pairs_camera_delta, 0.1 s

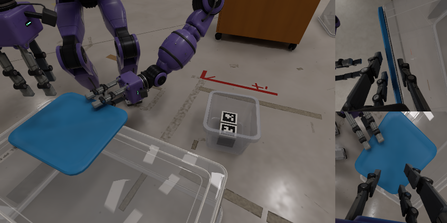R -308 -75 459, 3 71 71, 1 71 -71, 49. L -236 -26 627, -77 46 -43, 2 70 71, 32. Camera 782, -2 -70 -71

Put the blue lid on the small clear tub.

R: position x=+0 y=+0 z=+0 | L: position x=+0 y=+0 z=+0 rotation rx=+0.1 ry=+0.0 rz=-0.1 grip=-32
